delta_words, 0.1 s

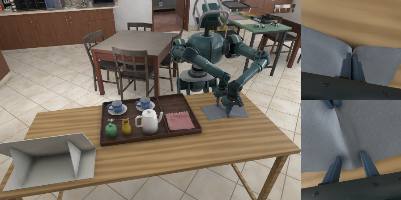R 474 848 1173, 2 99 -15, -100 1 -6, 42. L 484 827 1067, -1 99 12, -100 0 -7, 3. Base. Camera 863, -2 56 83, 100 4 0

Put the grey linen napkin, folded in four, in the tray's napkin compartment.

R down 3 tipaway 0 close 2 L down 1 open 1 B500500500
